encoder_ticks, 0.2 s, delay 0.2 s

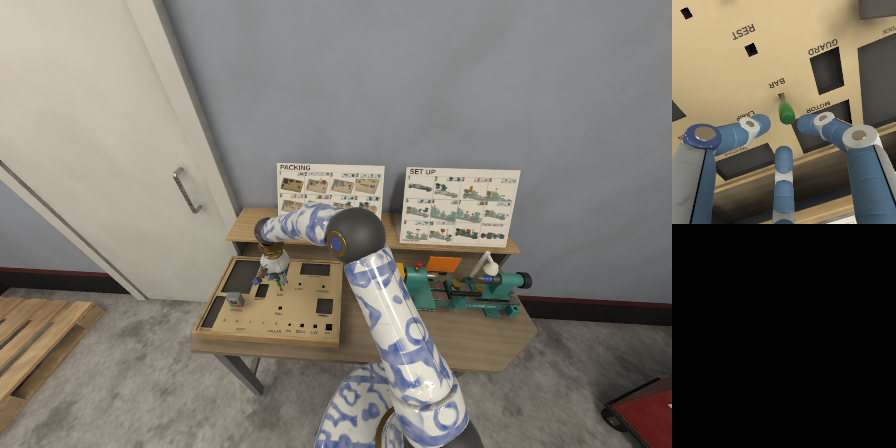R joints -29 46 22 83 -23 47 19, 478 392 139, 10 8 -99, 76 63 13, 30, tips 0 -23 146, 19 12 147, -20 11 146. Torso joints 580. Base. Head 4 42. Camera 23 157 811, 74 5 -67, 7 -100 0
1717,2574,2301,2995,1790,2585,2262,30,0,-23,146,19,12,147,-20,11,146,580,0,0,2048,2093,2526

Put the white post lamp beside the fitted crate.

1810,2463,2287,3111,1850,2577,2293,21,0,-18,145,14,8,144,-14,8,145,580,0,0,2048,2092,2526
